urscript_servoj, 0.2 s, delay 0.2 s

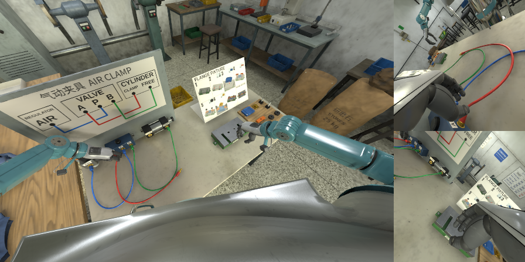R joints 4 63 -31 117 42 -44 19, 377 -297 163, 0 0 -100, 91 42 0, 20, tips 15 29 124, 24 64 125, 6 65 125. L joints 41 54 -66 65 116 -56 -109, 419 353 90, 17 0 -99, 3 100 0, 21, tips 15 -29 124, 24 -65 125, 6 -65 125. Torso joints 491. Base. Camera 93 -13 716, 55 -10 -83, -18 -98 0
servoj([0.0645, 1.1067, -0.5353, 2.0364, 0.7277, -0.7661, 0.3310]) # right
rq_move(201) # right
set_thumb([0.015, 0.029, 0.124]) # right
set_index([0.024, 0.064, 0.125]) # right
set_middle([0.006, 0.065, 0.125]) # right
servoj([0.7100, 0.9482, -1.1513, 1.1411, 2.0224, -0.9697, -1.9075]) # left
rq_move(200) # left
set_thumb([0.015, -0.029, 0.124]) # left
set_index([0.024, -0.065, 0.125]) # left
set_middle([0.006, -0.065, 0.125]) # left
set_torso([0.491])
set_base([0.000, 0.000, 0.0000])

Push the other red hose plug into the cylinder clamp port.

servoj([0.0650, 1.1067, -0.5356, 2.0353, 0.7287, -0.7658, 0.3300]) # right
rq_move(202) # right
servoj([0.7141, 1.0446, -1.2036, 1.4466, 1.9178, -0.9680, -1.6864]) # left
set_middle([0.007, -0.065, 0.125]) # left
set_base([0.000, 0.000, 0.0001])
